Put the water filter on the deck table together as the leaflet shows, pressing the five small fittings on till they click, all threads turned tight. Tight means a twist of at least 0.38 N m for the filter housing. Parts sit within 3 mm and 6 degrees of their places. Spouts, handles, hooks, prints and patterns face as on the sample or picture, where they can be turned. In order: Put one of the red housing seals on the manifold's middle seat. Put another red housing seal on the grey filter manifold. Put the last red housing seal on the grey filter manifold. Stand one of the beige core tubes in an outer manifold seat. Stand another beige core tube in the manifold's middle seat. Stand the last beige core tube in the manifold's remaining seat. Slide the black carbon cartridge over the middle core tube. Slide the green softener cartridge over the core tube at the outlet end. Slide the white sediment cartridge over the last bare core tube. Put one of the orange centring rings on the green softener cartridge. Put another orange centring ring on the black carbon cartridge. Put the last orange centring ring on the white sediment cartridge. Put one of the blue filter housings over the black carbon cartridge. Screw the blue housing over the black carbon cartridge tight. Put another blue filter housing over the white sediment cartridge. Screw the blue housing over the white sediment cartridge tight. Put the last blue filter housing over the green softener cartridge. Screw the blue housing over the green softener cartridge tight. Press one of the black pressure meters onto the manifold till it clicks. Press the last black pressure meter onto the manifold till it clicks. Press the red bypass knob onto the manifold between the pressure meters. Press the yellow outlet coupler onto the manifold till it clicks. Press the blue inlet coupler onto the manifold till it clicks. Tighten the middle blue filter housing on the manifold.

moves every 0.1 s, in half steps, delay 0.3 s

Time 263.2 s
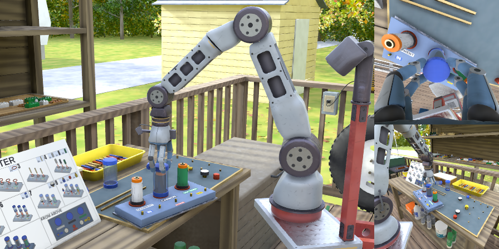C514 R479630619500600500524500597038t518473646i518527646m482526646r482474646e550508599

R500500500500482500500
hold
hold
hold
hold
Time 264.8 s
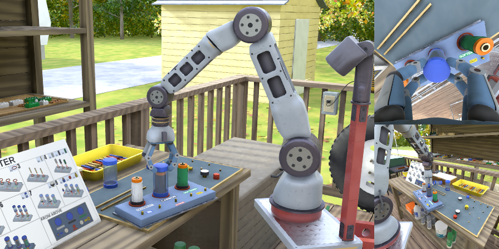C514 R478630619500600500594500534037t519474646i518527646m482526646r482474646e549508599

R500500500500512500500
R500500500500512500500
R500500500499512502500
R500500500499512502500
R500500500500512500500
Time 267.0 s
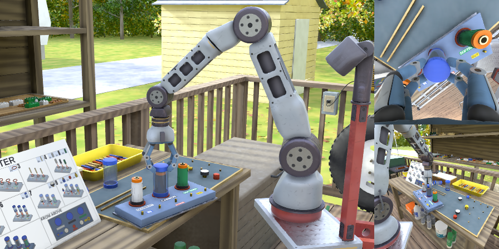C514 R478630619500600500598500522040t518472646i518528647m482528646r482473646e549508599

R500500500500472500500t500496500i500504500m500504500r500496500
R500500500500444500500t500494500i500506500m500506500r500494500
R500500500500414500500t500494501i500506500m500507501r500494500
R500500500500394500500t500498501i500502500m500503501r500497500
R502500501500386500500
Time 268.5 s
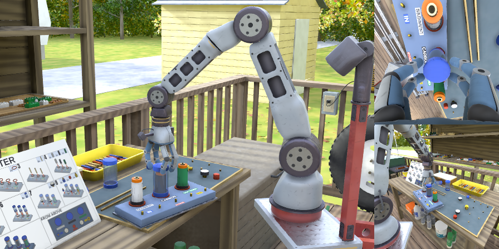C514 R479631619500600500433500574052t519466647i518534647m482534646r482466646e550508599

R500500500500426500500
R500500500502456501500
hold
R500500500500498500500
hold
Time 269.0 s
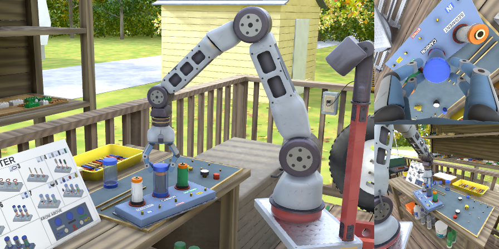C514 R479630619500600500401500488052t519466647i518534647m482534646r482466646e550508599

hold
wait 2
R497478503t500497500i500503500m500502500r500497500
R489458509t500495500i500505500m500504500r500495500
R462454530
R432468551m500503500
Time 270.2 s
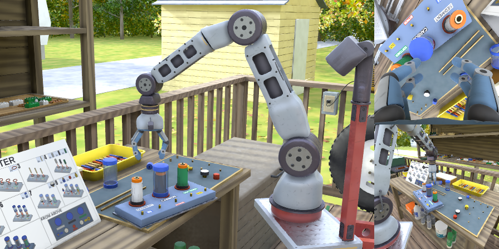C514 R466621629500600500401500485061t519461647i518539647m482538646r482461646e544511603

R408522570
R416530562502502501500
R429528554
R451520537
R470512522
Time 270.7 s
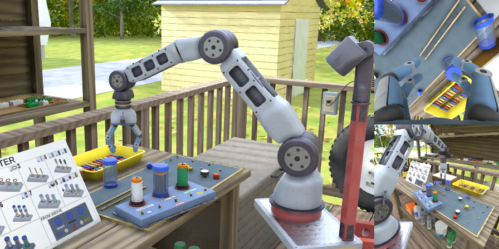C514 R443622647501600499401500486062t519461647i518539647m482538646r482461646e523528615

R484504510
R492504506
hold
hold
hold
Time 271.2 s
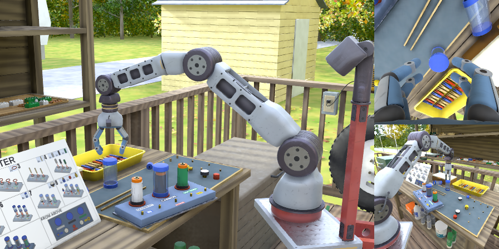C514 R429628658500600500401500487062t519461647i518539647m482538646r482461646e513541621

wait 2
R498514499
R494530500500498500500
R494542500
R498542499499498502500t500502500i500498500m500498500r500502500
R500534500t500505500i500495500m500495500r500505500
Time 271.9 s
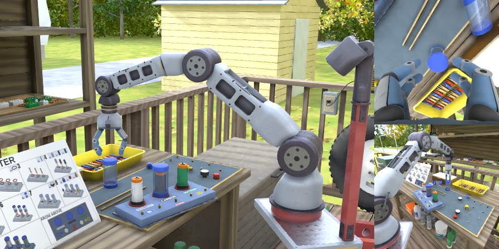C514 R428630658500600500401500487062t519461647i518539647m482538646r482461646e512541621

R500522500
R500512500t500505500i500495500m500495500r500505500
R500504500t500505500i500495500m500495500r500505500
Rt500505500i500495500m500495500r500505500
Rt500505500i500495500m500495500r500504500
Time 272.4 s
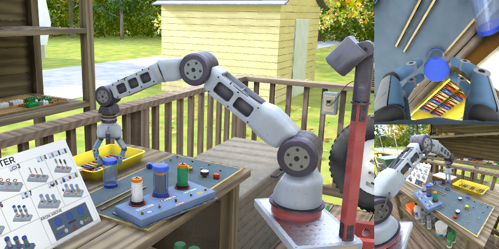C514 R427638658499600500401499485053t519466647i518535647m482535646r482465646e510544622

Rt500505500i500495500m500495500r500504500
Rt500505500i500495500m500495500r500504500
Rt500500499i500495500m500501500r500501500
Rt500508498i500488497m500488497r500511498
Rt500517495i500476492m500475492r500524493
Rt500525491i500468486m500466486r500533487
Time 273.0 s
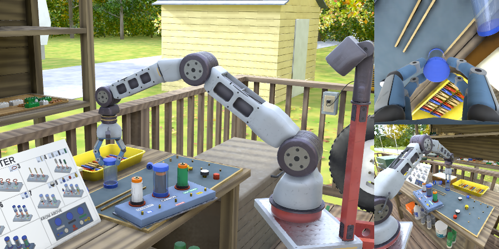C514 R427639658499600500401499485040t519472647i518528647m482529647r482471646e510545622

Rm500468487
R500500500
R500496500i500469487
R501480496500496500500
R504460493500488500500
R510448482500470500500
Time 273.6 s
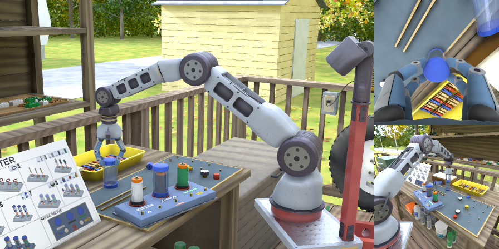C514 R427639658499600500401499485035t519475646i518526646m482527646r482473646e510545622

R517444472500452500500
R522442463500438500500
R524442461501430498500
R525444459501428498500
R524444457500428500500
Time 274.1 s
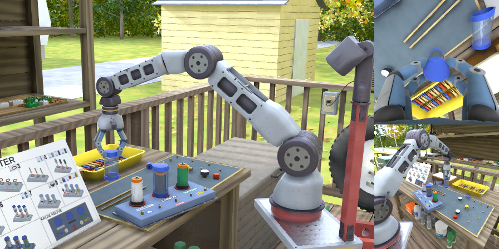C514 R430627653499600500408499460035t519475646i518526646m482527646r482473646e514539619

R524444457498428499500
R525446458500428500500
R527456452500428500500
R531464447500428500500
R532480443500428500500
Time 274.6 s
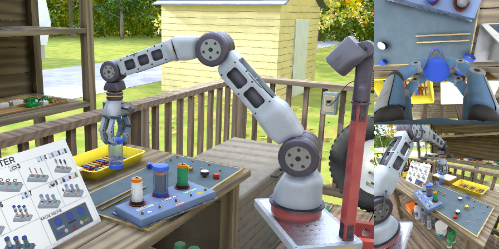C514 R436613642500600499452499412035t519475646i518526646m482527646r482473646e522527612

R535488440500426500500
R536494438501426498500
R536494436500428500500
R536494436498428499500
R536492436498428499500
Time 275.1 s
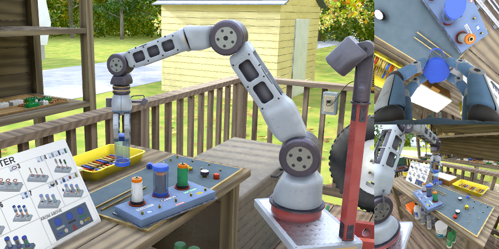C514 R445606627500600500518500402035t519475646i518526646m482527646r482473646e532518604

R536494436500428500500
R538494438500430500500
R532496443500436500500
R527496452498446499500
R518502468498464499500
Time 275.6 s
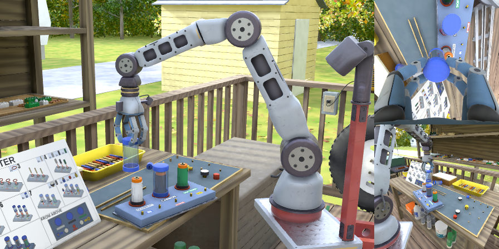C514 R454604612500600499570499429035t519475646i518526646m482527646r482473646e542511596

R509506484500480500500
R504508493500492500500
R501504498
R500502500
hold
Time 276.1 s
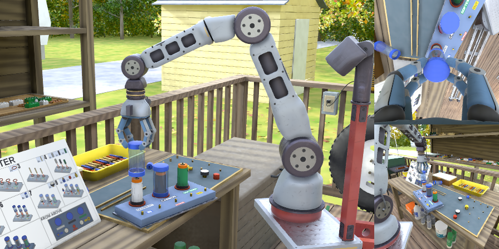C514 R460605601500600499593499464035t519475646i518526646m482527646r482473646e548508592

hold
Rt499522492i501469487m501469488r501532487
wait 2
R499514504
R498532506
R499552504i501469487m501469488r501531487
R499562502i501469487m501469488r501532487
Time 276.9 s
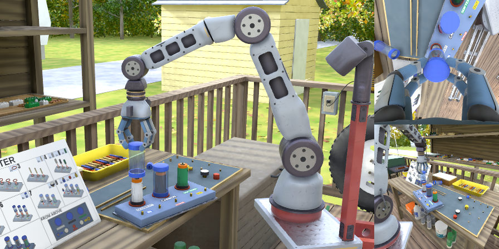C514 R460605601500600499593499464035t519475646i518526646m482527646r482473646e548508592

R498566499i501469487m501469488r501532487
R500560500i501469487m501469488r501531487
R500546500i501469487m501469488r501531487
R500530500i501469487m501469488r501531487
R500514500i501469487m501469488r501531487
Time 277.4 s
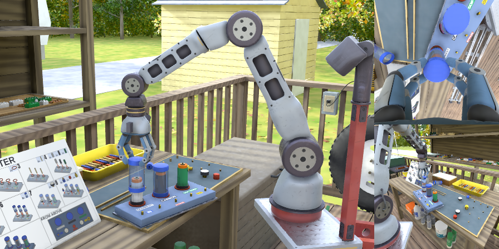C514 R460619602501600499593499464035t519475646i518526646m482527646r482473646e542511593

R500504500i501469487m501469488r501531487
Ri501469487m501469488r501531487
Ri501469487m501469488r501531487
Ri501469487m501469488r501531487
Ri501469487m501469488r501531487
Ri501469487m501469488r501531487
Ri501469487m501469488r501531487
R500500500i501469487m501469488r501532487
R500502500i501469487m501469488r501532487
R501504498502500499500i501469487m501469488r501531487
R501506498i502469487m502469488r501531487
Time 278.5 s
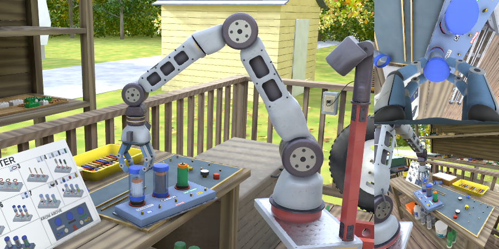C514 R460626602500600499593499464035t519475646i518526646m482527646r482473646e539513594

R499508498i502469487m502469488r502532487
R500510500i502469487m502469488r502532487
R500510500i502469487m502469488r502532487
R500498500i502469487m502468488r502531487
Ri502469487m502468488r502531487
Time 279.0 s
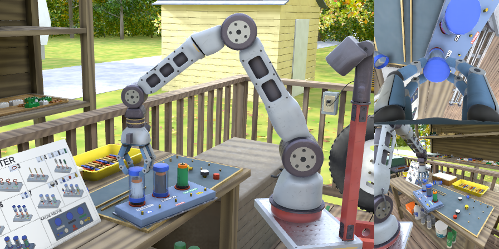C514 R460628601501600500593499464035t519475646i518526646m482527646r482473646e538513593

Ri502469487m502469488r502531487
Ri502469487m502469488r502531487
Ri502469487m502468488r502531487
Ri502469487m502468488r502531487
R500500500500502500500t499520493i502471488m502470489r502530488
R500500500500524500500t499518494i502473490m502473491r502527490
R500500500500552500500t499517494i502476491m502475492r502525491
R500500500500580500500t499516495i502477492m502477493r502523492
R500500500500600500500t499515495i502478493m502478493r502522492
R500500500500610500500t499514496i502479493m502479493r502521493
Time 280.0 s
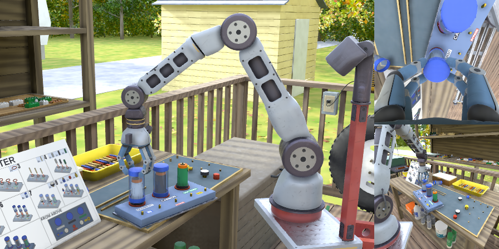C514 R460628601501600500588499453036t519475646i518526646m482527646r482473646e538513593

R500500500500612500500i502479493m502479494r502521493
R500500500498612499500i502480493m502480494r502520493
R498500499498612499500t499513496i502480494m502480494r502520494
R498500499500612500500i502480494m502480494r502520494
R498500499500612500500i502480494m502480494r502519494
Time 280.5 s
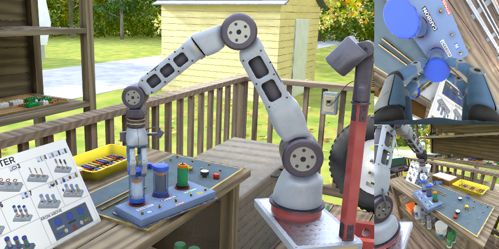C514 R460628601500600499515499401036t518474646i518526646m482527646r482473646e538513593

R500500500500612500500i502481494m502480494r502519494
R500500500498612499500i502481494m502480494r502519494
R498500499498610499500i502481494m502480494r502519494
R498500499500610500500i502481494m502481494r502519494
R500500500500612500500i502481494m502481494r502519494
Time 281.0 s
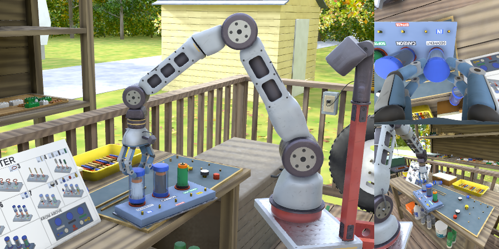C514 R460628601500600499424499436037t518474646i518526646m482527646r482473646e539513593

R499500502499612502500i502481494m502481494r502519494
R499500502499612502500i502481494m502480494r502519494
R500500500498612499500i502481494m502481494r502519494
R500500500498612499500i502481494m502481494r502519494
R499500502500612500500i502481494m502480494r502519494
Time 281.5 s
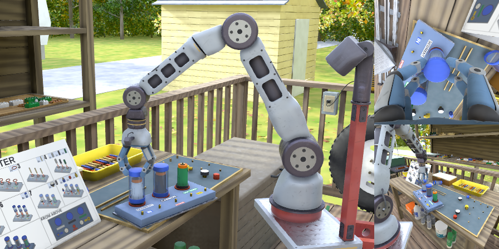C514 R460628601499600500405499531037t518474646i518526646m482527646r482473646e539513593

R499500502500612500500i502481494m502481494r502519494
R500500500500612500500i502481494m502481494r502519494
R500500500500612500500i502481494m502481494r502519494
R500500500500612500500i502481494m502481494r502519494
R500500500500612500500i502481494m502481494r502519494
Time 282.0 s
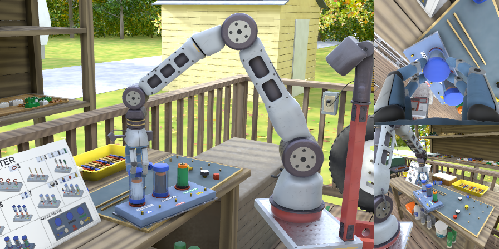C514 R460628601499600501477499597037t518474646i518526646m482527646r482473646e539513593

R500502500500612500500t500511497i501485495m501484496r501516495
R500502500500612500500t500504499i501494499m501494499r501506499
R500500500500610500500t500499500i500500501m500500501r500499500
R500502500500596500500i500501500m500501500
R500502500500572500500t500499500r500499500
